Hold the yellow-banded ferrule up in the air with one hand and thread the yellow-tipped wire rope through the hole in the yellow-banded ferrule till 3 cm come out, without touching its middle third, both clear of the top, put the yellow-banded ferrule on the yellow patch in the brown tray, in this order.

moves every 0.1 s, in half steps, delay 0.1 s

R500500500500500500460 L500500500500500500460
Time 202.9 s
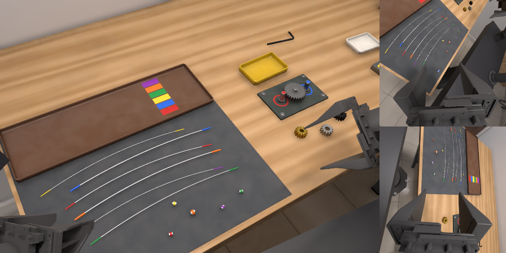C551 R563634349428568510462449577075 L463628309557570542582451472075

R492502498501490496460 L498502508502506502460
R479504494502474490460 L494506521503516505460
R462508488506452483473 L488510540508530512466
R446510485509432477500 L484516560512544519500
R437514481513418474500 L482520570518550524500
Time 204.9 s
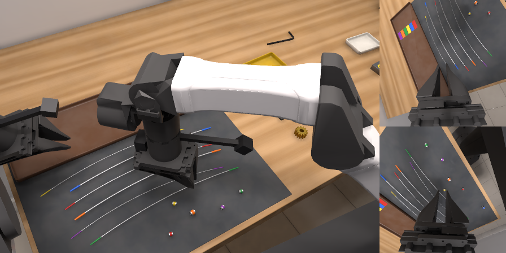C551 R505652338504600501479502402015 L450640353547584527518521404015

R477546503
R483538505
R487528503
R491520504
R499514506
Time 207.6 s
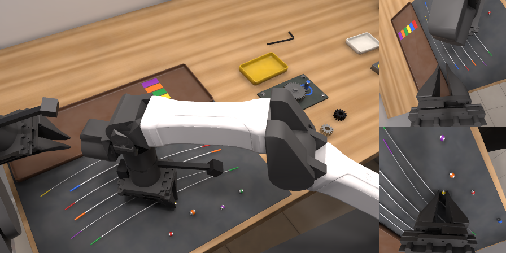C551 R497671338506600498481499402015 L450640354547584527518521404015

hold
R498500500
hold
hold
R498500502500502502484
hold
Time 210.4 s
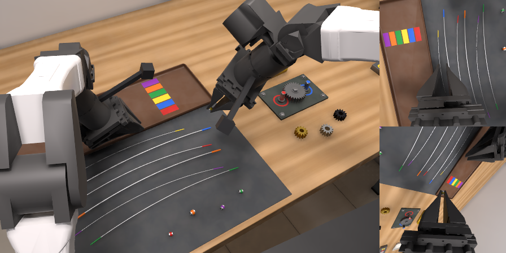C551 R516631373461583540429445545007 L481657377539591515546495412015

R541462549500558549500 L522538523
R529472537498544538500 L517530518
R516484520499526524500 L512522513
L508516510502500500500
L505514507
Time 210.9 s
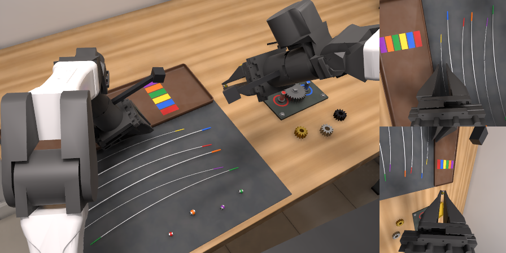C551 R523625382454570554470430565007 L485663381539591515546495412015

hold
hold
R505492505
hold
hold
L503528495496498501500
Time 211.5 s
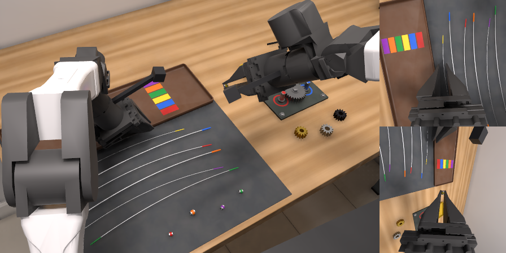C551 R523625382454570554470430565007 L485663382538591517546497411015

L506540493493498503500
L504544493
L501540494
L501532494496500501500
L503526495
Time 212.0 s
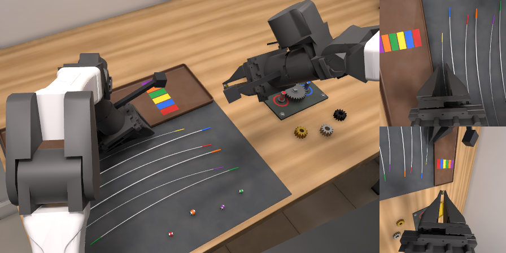C551 R523625382454570554470430565007 L485667382538591516547496412015

L503522495
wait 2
L501518494
hold
L499524496
L497530495497500504500
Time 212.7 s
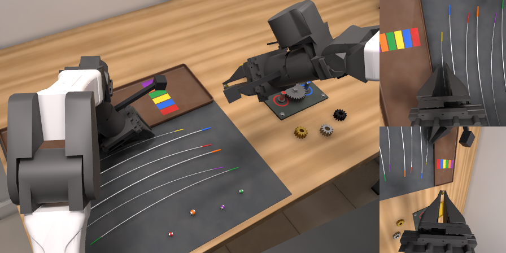C551 R523625382454570554470430565007 L486669382538591515547496412015

L499532496
L497530495
L501530494
L499530494
L499530494
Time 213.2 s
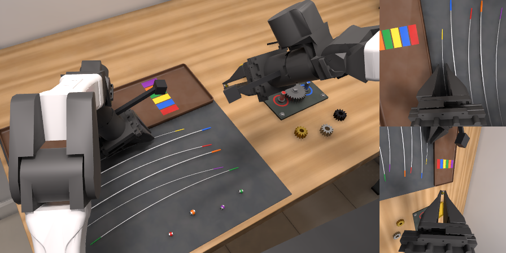C551 R523625382454570554470430565007 L485672382537592516547496412015

L502530492
L497532493
L502536492
L502542492
L497546493
hold
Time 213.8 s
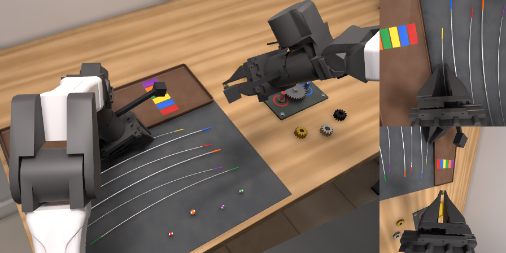C551 R523625382454570554470430565007 L485673382537591516547496412015

L500548492
hold
hold
L500548492495500503485
hold
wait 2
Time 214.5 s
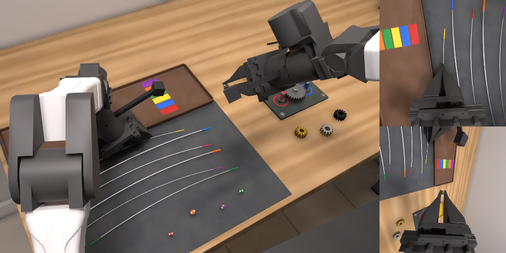C551 R523625382454570554470430565007 L485673383538591517547497412000

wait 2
L500530488
L500512488
L498490489
L496466489
L495442493
L494426501503502505500
L494434507
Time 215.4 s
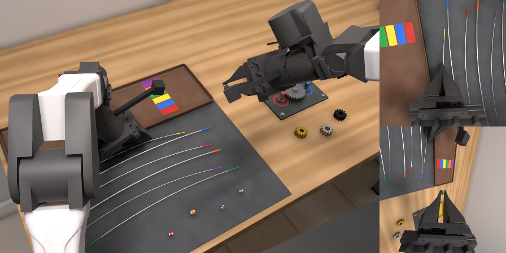C551 R523625382454570554470430565007 L485669379538592511547491412000

hold
L498474508
L496482507
hold
L497482505505500503500
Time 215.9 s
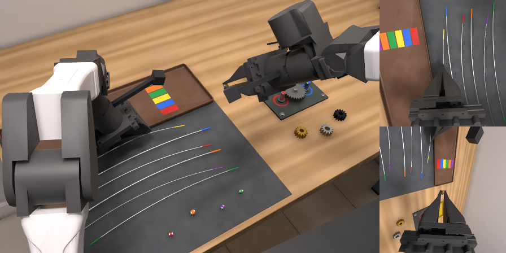C551 R523625382454570554470430565007 L484664380537592513547493412000

L492472500511500504500
L485460495517500508500
L476444489524498511500
R500494502 L466434487532498513500
R489494502500500502500 L463432482534496513500
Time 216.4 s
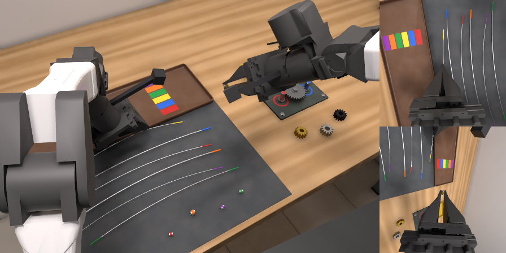C551 R523625382454570554470430565007 L483659379534592521547503412000

R477494501496496501500 L463434480534496513500
R457496499489494502500 L468438477534496515500
R438500495485490503500 L471442474534498515500
R430506492483488503500 L472446470534498515500
R432508492482488500500 L467448471534496515500
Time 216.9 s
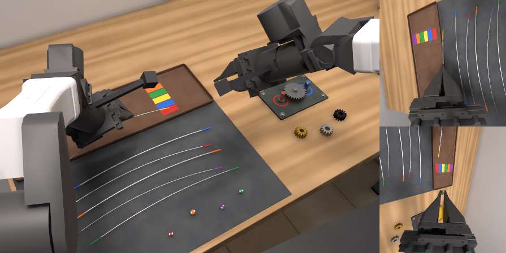C551 R516625382452572549469433568007 L475644374524585547548532418000

R433508490480488500500 L467450471534496515500
R431506490480488500500 L469450471534496515500
R431506488482488500500 L471454472532498513500
R431506488482488500500 L475458472528498512500
R439508489482488498500 L478464477524498511500
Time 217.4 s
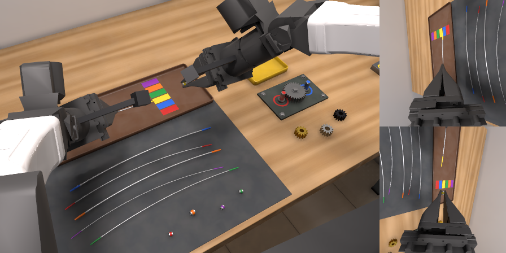C551 R498625380446578532462443573007 L468632367513570570544559433000

R449508491484490499500 L483470482521498508500
R463508490488494500500 L486478487515498507500
R471508490490494500500 L488484487511498504500
R481508492492496498500 L491486492509498504500
R487506495 L493490493
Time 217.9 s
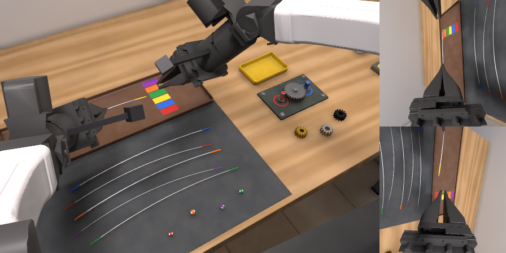C551 R489626379444580522458450575007 L465628364509562578542569441000

R491506494496498499500 L497492495
L496494497504500503500
hold
R495504495
hold
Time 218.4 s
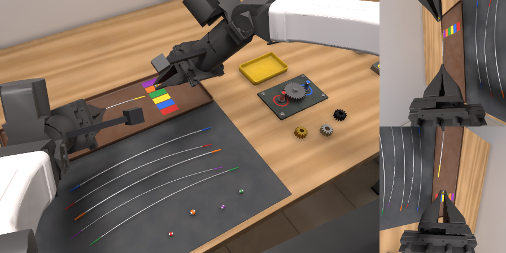C551 R488626379444580521457451576007 L465627363508560579542570442000

hold
hold
hold
R486506491498500498500 L496494497502496502500
R478506487499500496500 L496492497501490504500
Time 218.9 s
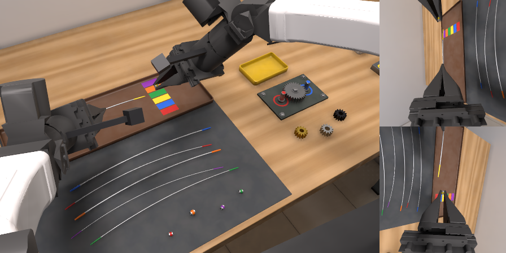C551 R488626379444580521457451576007 L465627363508560579542570442000

R475506485499500494500 L495492497501486504500
R476508487499500494500 L501494496499488504500
R482508490 L505496497500492502500
R486508491499502496500 L503498496498492502500
hold
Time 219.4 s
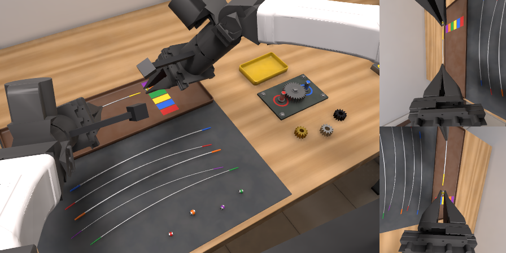C551 R483626376446582521456452576007 L464626363500560580544572446000

R493506496499500496500 L503500496
hold
L504496499
hold
hold
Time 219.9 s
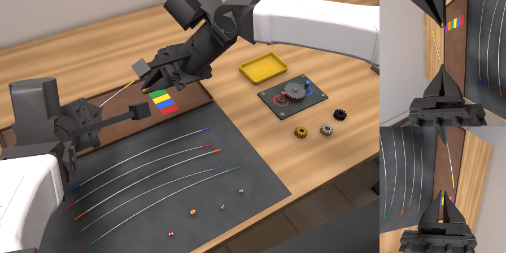C551 R482626375447582521456452576007 L464626363498561579545571446000

hold
hold
hold
hold
hold
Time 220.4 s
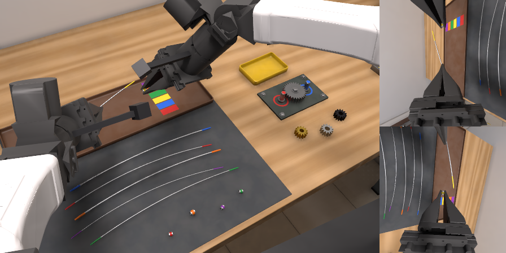C551 R482626375447582521456452576007 L464626363498561579545571446000

hold
hold
hold
hold
hold
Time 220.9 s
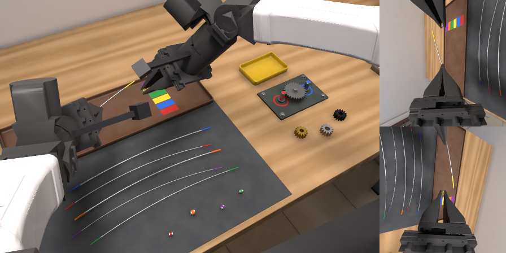C551 R482626375447582521456452576007 L464626363498561579545571446000

hold
hold
hold
hold
hold
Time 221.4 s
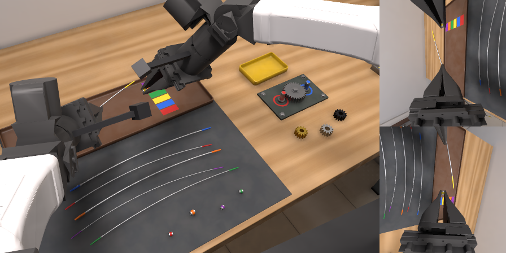C551 R482626375447582521456452576007 L464626363498561579545571446000

hold
hold
hold
hold
hold
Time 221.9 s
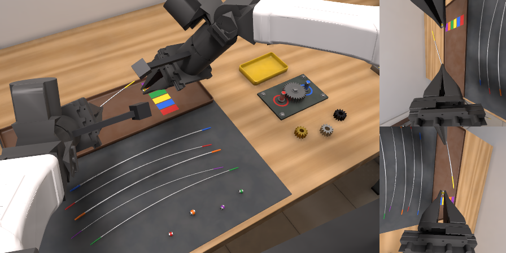C551 R482625375447582521456452576007 L464626363498561579545571446000

hold
hold
hold
hold
hold
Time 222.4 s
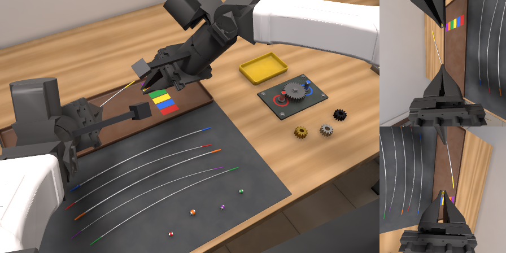C551 R482625375447582521456452576007 L464626363498561579545571446000

hold
hold
hold
hold
hold
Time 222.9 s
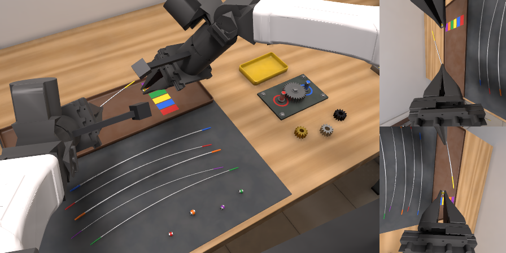C551 R482625375447582521456452576007 L464626363498561579545571446000

hold
hold
hold
hold
hold
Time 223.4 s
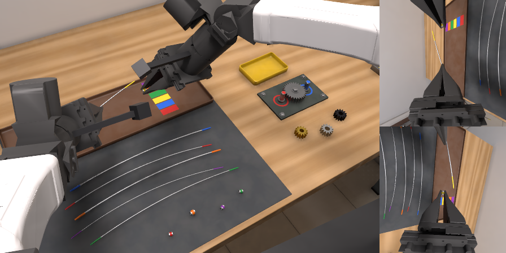C551 R482625375447582521456452576007 L464626363498561579545571446000

hold
hold
hold
hold
hold
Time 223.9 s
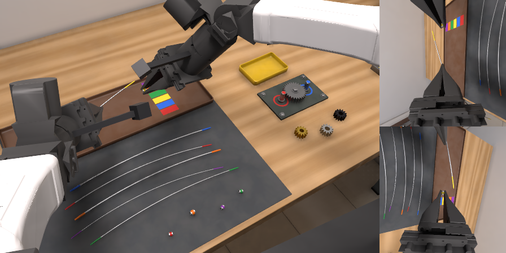C551 R482625375447582521456452576007 L464626363498561579545571446000

hold
hold
hold
R496506499503492495500 L503496496499498504500
R495502503506482493500 L505496495497498505500
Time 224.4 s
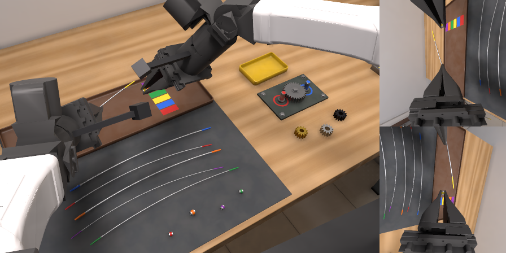C551 R482625375447582521456452576007 L464626363498561579545571446000

R493496505506478491500 L508494491496500507500
R493496505506476491500 L508492491496500507500
R494498507504480493500 L505488495498502508500
R498502508501486494500 L504486499498502508500
R501504506501492496500
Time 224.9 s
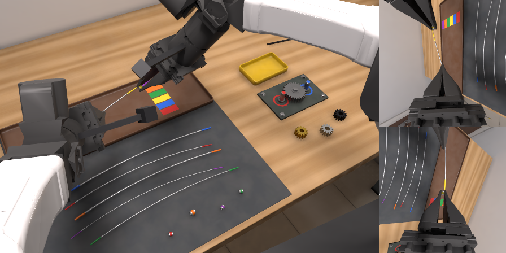C551 R481623376448584517441451564007 L465627361494565576542571443000

R501506504
R499508504498498498500
R499508504498498498500
hold
hold
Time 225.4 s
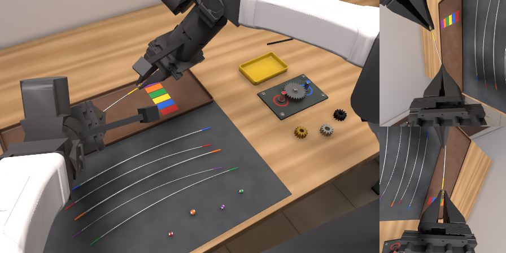C551 R481623377449584516439451562007 L466627361493565575541571442000

hold
hold
hold
hold
hold
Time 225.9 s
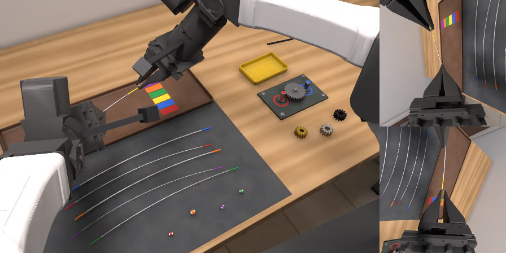C551 R481623377449584516439451562007 L466627361493565575541571442000

hold
hold
hold
hold
hold
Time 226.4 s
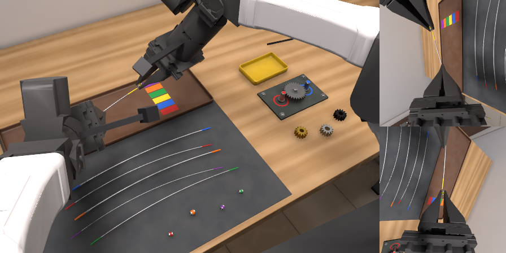C551 R481623377449584516439451562007 L466627361493565575541571442000

hold
hold
R500506500498496498500
R501506496498494500500
hold
